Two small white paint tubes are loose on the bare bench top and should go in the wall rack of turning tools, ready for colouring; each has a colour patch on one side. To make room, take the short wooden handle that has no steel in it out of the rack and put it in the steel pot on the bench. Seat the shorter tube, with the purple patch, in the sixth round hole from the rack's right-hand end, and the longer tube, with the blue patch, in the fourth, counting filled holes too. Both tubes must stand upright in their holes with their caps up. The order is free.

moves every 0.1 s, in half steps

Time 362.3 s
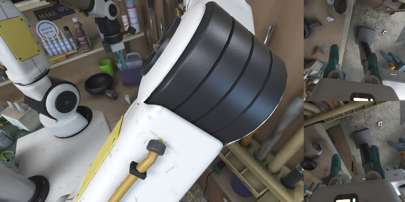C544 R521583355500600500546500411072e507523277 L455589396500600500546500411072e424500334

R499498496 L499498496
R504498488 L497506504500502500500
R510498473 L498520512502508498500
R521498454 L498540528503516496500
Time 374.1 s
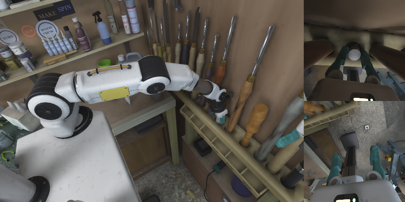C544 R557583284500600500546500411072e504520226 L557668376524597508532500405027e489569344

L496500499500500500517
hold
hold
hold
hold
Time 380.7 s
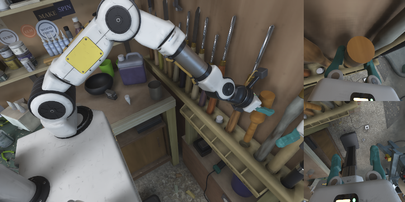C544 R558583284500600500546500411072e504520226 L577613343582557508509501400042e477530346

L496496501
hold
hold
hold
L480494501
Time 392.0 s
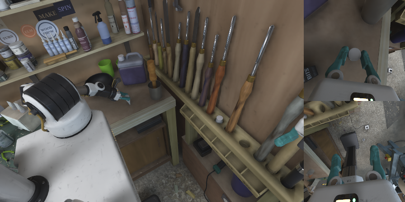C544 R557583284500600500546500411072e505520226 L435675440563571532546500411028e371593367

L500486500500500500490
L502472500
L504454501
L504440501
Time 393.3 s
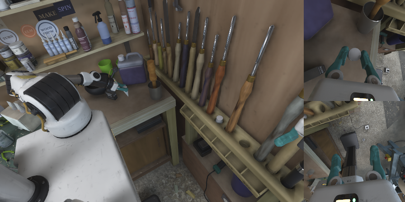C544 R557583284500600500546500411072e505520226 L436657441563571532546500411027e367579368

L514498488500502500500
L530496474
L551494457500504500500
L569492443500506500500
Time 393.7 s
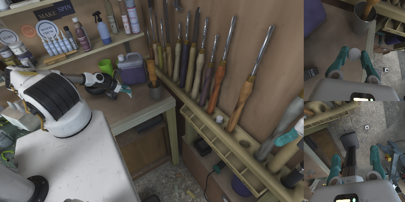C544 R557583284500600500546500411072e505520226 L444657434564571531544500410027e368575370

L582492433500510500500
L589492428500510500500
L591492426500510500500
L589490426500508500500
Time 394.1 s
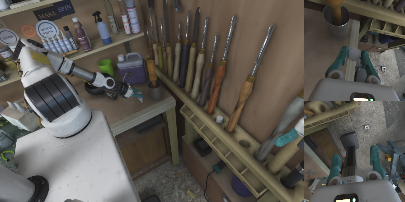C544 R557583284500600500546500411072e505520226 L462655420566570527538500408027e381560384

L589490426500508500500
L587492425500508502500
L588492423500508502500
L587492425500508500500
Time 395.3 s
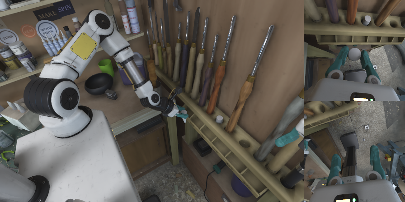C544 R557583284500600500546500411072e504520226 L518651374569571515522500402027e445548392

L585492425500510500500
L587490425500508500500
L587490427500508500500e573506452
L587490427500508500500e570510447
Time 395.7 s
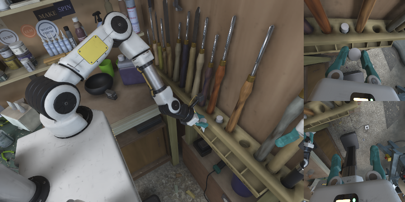C544 R557583284500600500546500411072e504520226 L537650359569571511515500401027e462549382

L588490432500508500500e564512446
L592490436500508500500e563512440
L595492445500506500500
L593494455500506498500
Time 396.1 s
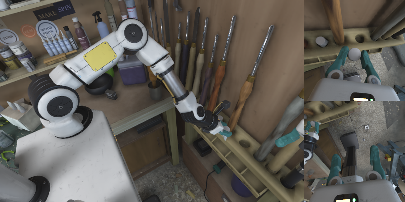C544 R558583284500600500546500411072e504520226 L557649346570571507511500401027e475552370

L587496468
L575498482500504500500
L555496496500502500500
L534496503
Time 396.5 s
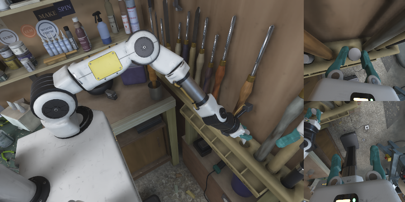C544 R558583283500600500546500411072e504520226 L572649342570571506508500400027e483555358

L513498506
hold
hold
hold
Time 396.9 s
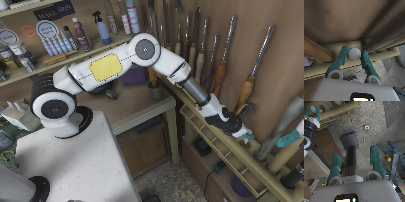C544 R557583284500600500546500411072e504520226 L573649343570571506509500400027e484556356

hold
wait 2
L495498505
L495500507
hold
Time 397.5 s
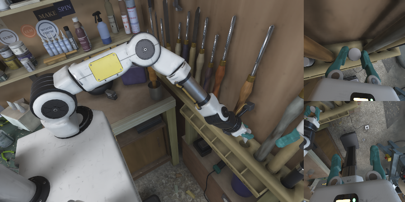C544 R558583284500600500546500411072e504520226 L573650344570571506509500400027e484556357

L496498501
hold
hold
L506508501500500498500
L514518500
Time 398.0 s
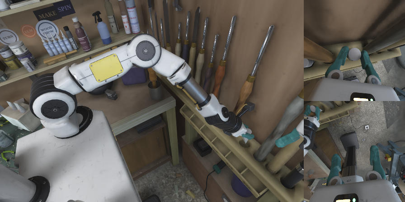C544 R557583284500600500546500411072e504520226 L574651344570571506509500400027e484557357

L512528500
L506530501
L498532500
L494532501
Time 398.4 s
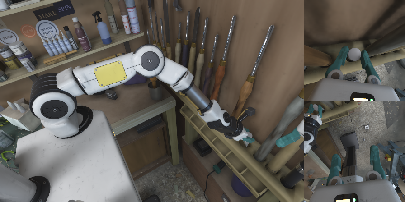C544 R558583284500600500546500411072e504520226 L575658343570571506509500400027e486564355

L492532501
L492532501
L492530501
L494524501
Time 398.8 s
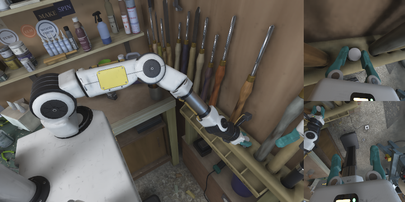C544 R558583284500600500546500411072e504520226 L575665344570571506509500400027e486571355

L494514499
L496504499
hold
hold
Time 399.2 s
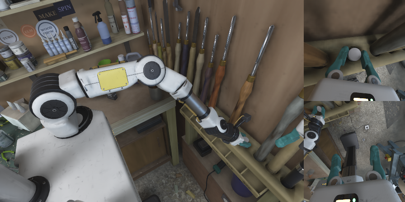C544 R557583283500600500546500411072e504520226 L575666344571570506509500400027e485572355

L496500499500500500500
hold
hold
L496502499500500500516
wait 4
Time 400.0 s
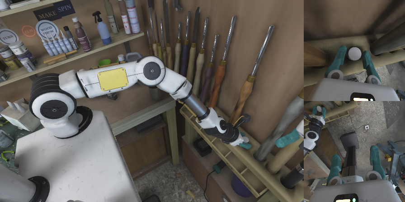C544 R558583284500600500546500411072e504520226 L574666344571570506509500400043e485573355

hold
L490490499
L482482499e491486521
L468470498e488470531
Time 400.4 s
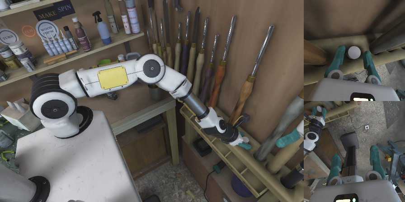C544 R558583283500600500546500411072e504520226 L573665343571570506509500400043e485571357

L450454497
L434444495
L424440495
L416444494500500500528
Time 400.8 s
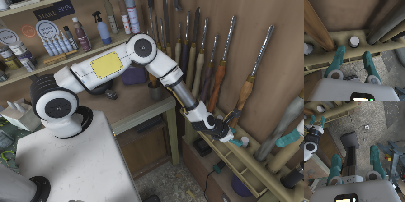C544 R558583284500600500546500411072e504520226 L561654342571570506509500400043e480559366

L414448492
L422458493e466456529
L432468494
L446478496
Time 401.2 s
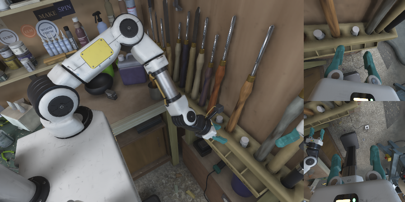C544 R557583284500600500546500411072e504520226 L545645341571570506509500400055e472548372

L460486496
L476492499
hold
L496498499
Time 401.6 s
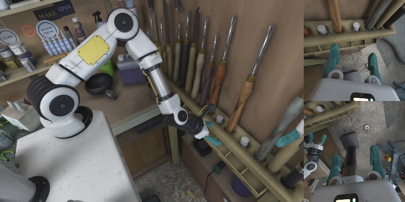C544 R557583284500600500546500411072e504520226 L540644340571570506509500400071e470545373

hold
hold
hold
hold
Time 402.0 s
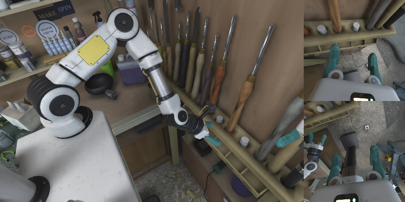C544 R558583284500600500546500411072e504520226 L540644340571570506509500400071e470545373

hold
L498498500
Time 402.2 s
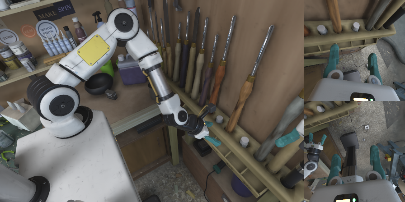C544 R557583284500600500546500411072e504520226 L540644340571570506509500400071e470545373

hold
hold
L498498500
hold
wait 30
done
